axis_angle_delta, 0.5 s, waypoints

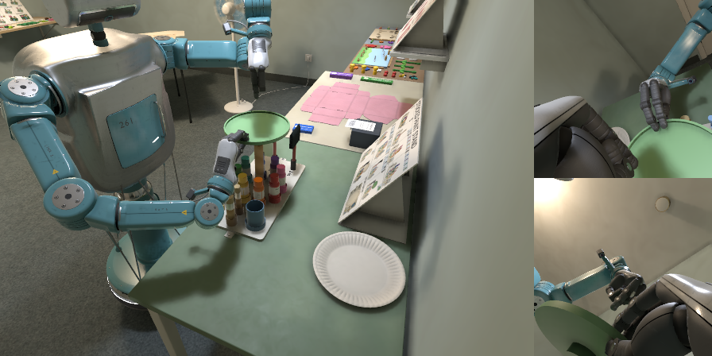R 536 5 1009, -5 99 -14, -1 14 99, 1, tips 16 39 123, 21 55 125, 4 54 125. L 534 100 1108, 0 0 -100, -54 84 0, 0, tips 22 -44 80, 17 -46 124, 6 -43 75. Base. Camera 913 -585 1419, -36 71 -61, 89 45 -1

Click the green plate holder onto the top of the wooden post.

right position: 0.3 0.1 -1.6; rotation: -0.44 0.89 -0.06 0.7; gripper: 0.0; thumb: 0.2 1.6 -0.6; index: -0.1 -1.2 -0.5; middle: 0.0 -0.6 -0.3
left position: 0.0 0.0 -2.7; thumb: 0.0 0.0 0.0; index: 0.0 -0.2 0.1; middle: 0.0 0.0 0.0
base: 0.0 0.0 0.0
